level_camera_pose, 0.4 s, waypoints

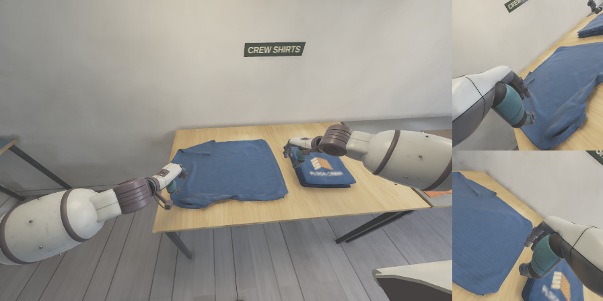R 320 554 489, -1 100 1, -22 -1 98, 47, tips 21 24 153, 30 91 155, 6 92 155. L -207 583 377, 6 97 26, -24 26 -93, 42, tips 21 -27 153, 29 -88 155, 6 -91 154. Base. Head -5 45. Camera 744, 0 71 71, 100 0 0
R580638372499600501478499598047t500500500i500500500m500500500 L448646344506597526476526407042t500500500i500500500m500500500 B500500500 E500500

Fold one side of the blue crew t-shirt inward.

R570668349500600500491500600045t500501500i500499500m500499500 L469670339507591542484542411042i500499500m500502500
